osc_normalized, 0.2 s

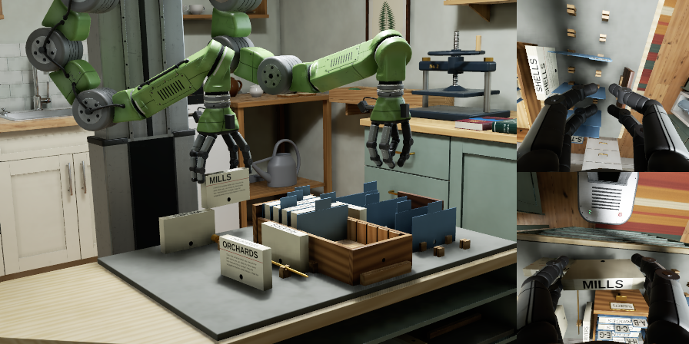R 294 -14 155, 0 1 -100, -11 99 1, 92, tips 18 -58 149, 18 50 150, -18 68 147, -18 -68 147. L 501 321 166, 0 0 -100, -11 99 0, 15, tips 18 16 147, 18 -15 146, -18 -16 147, -18 15 147. Base. Camera 1606 -820 446, -81 56 -19, 57 82 -3

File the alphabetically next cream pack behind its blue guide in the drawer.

[0.024, 0.002, 0.215, -0.007, -0.008, 0.041, -0.46, 0.000, 0.000, 0.000, 0.000, 0.000, 0.000, 0.000, 0.000, 0.000, 0.000, 0.000, 0.000, 0.000, 0.000, 0.000, 0.000, 0.000, 0.000, 0.76, 0.000, 0.000, 0.000, 0.000, 0.000, 0.000, 0.000, 0.000, 0.000, 0.000, 0.000, 0.000, 0.000, 0.000, 0.000]
